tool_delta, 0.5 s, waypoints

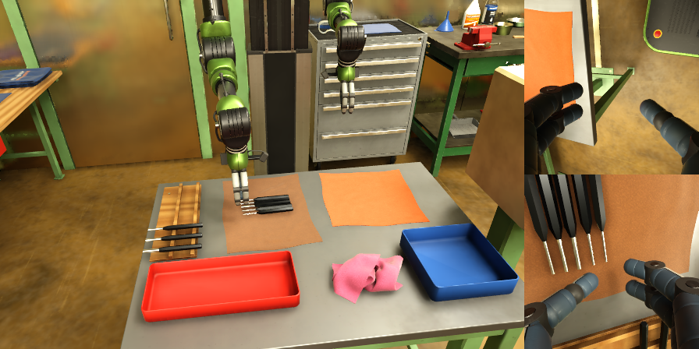R -84 648 890, 4 96 -28, 11 -28 -95, 25, tips 0 -22 145, 12 20 147, -12 21 146. L 267 542 1250, 0 95 -32, 3 32 95, 55, tips 0 37 146, 12 -36 147, -12 -36 147. Base. Camera 1560, -2 54 84, 100 4 0

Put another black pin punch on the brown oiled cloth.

R342549521501499501501t500500500i500500500m500500500 L500500500500500500501t500500500i500500500m500500500
